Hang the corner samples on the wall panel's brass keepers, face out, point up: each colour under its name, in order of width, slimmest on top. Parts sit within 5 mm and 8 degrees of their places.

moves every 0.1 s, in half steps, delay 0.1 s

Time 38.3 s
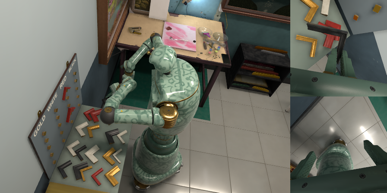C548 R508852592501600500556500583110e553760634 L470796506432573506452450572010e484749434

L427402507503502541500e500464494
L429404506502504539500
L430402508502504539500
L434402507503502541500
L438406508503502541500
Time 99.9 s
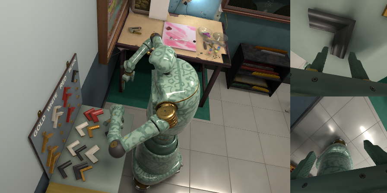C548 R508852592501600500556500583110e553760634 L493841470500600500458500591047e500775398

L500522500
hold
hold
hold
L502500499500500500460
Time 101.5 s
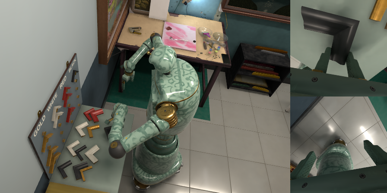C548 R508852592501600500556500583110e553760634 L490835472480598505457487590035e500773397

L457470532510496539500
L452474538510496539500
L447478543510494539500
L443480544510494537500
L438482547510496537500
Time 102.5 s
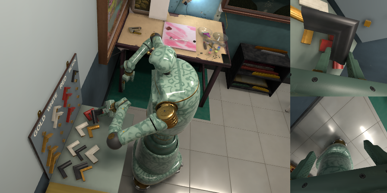C548 R508852592501600500556500583110e553760634 L459824496422560515474446580035e495782416

L436492548510496539500e493510552
L440490545508496539500e494508553
L442490540508496539500e497510552
L448490537510496537500e501512551
L454488531510496537500e503514549
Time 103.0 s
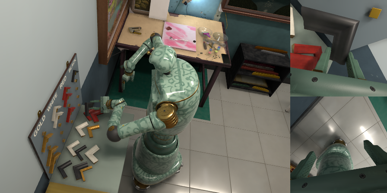C548 R508852592501600500556500583110e553760634 L443822508405528516493433574035e494785430

L459488523508494537500e506516546
L465490517507496533500e507516542
L472492510507498527500e506510531
L483498505505498517500
hold
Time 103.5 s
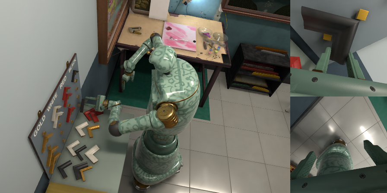C548 R508852592501600500556500583110e553760634 L435819513401502514509429570035e496788439

hold
L499498498
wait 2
L482502501499500502500
L465502501
L464502503
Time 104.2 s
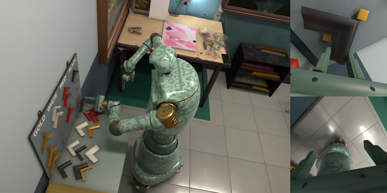C548 R508852592501600500556500583110e553760634 L432820513401499513510429570035e496787441

L472502503
L484506500
L496508499
L499512498
L500512500
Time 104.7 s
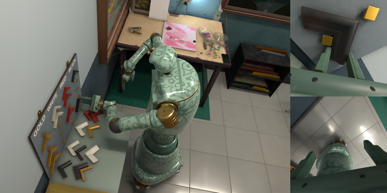C548 R508852592501600500556500583110e553760634 L427821513401500513510429570035e496787444

hold
hold
hold
L499500498500500500510
hold
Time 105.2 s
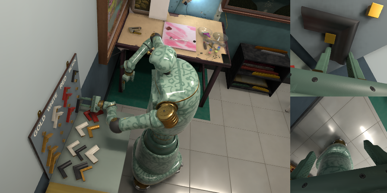C548 R508852592501600500556500583110e553760634 L427822514401499513510429570035e496788444

L502500499
L504498501
L510498499
L518498497
L534500495497500495500
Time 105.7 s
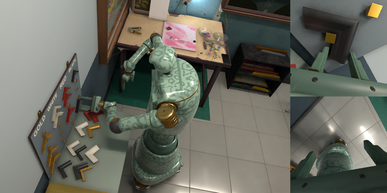C548 R508852592501600500556500583110e553760634 L429823513401500513510429570045e496788443

L546500494494502487500e497498474
L547504492492502477500e493492467
L544506488490502470489e493488465
L540508481489502466500e492486461
L537506476489504466500
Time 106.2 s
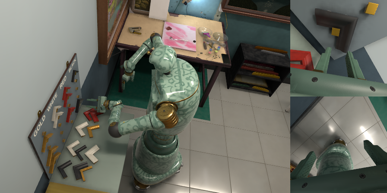C548 R508852592501600500556500583110e553760634 L440824510404522514496435576034e495787434

L534508472489504466500
L531506469489504466500
L528508466489504466500
L527508462489504466500
L525506460489502466500
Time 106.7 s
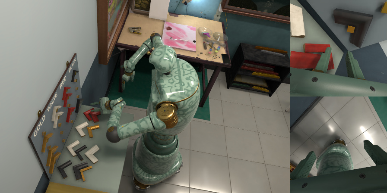C548 R508852592501600500556500583110e553760634 L448826503414550514482445582034e494783425

L522506459488502464500
L518508458488502464500e493464467
L518510458489504466500e494462469
L518508458489504466500
L516508459488502464500
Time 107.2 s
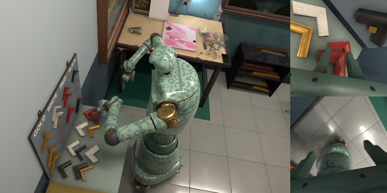C548 R508852592501600500556500583110e553760634 L453829490437577509468464588034e492773414

L514510459488502464500
L514510461489504466500
L515510465489504466500
L515512469489502466500
L514514474489502466500
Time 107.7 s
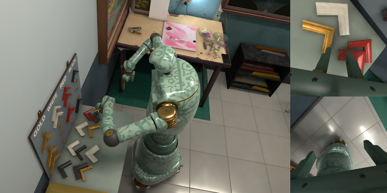C548 R508852592501600500556500583110e553760634 L457832481462593502463483591034e492768410

L515514477489504466500
L512514484490502472500
L506514492494502479500
hold
L502502499499500496500
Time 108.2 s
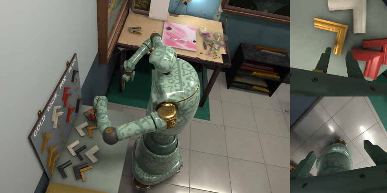C548 R508852592501600500556500583110e553760634 L459836477487599495463500593034e491766412

hold
hold
L498514499
L495530497
L496538499501500502500
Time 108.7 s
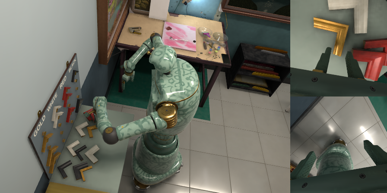C548 R508852592501600500556500583110e553760634 L459839477487599494462500593034e491768413

L500538500
L500532500
L500522500
L502510499
hold
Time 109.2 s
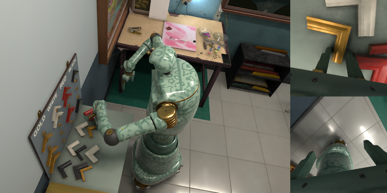C548 R508852592501600500556500583110e553760634 L458846477487599495462500593034e492773414

hold
hold
L500498500500500500466
hold
hold
hold
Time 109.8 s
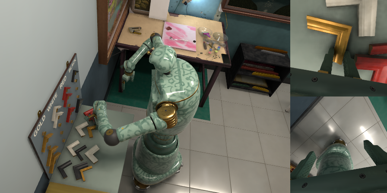C548 R508852592501600500556500583110e553760634 L459846476486599495462500593022e492772414

L500496500
L500488500
L499474498501498504500
L497460497503498510500
L494452493505498517500
L488448485508496529500
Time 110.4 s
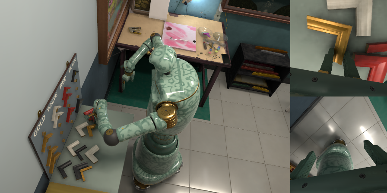C548 R508852592501600500556500583110e553760634 L458840476481598496462497592022e492769411

L483446474509494535500
L477444461510494537500
L472442449510496537500
L470440440510496537500
L467440432510494537500
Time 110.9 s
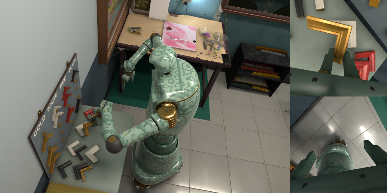C548 R508852592501600500556500583110e553760634 L452825467452587503462476589022e499764394

L465438424510494539500
L463438417510494539500
L462438413508494539500
L462438413508494539500
L462438411510494537500
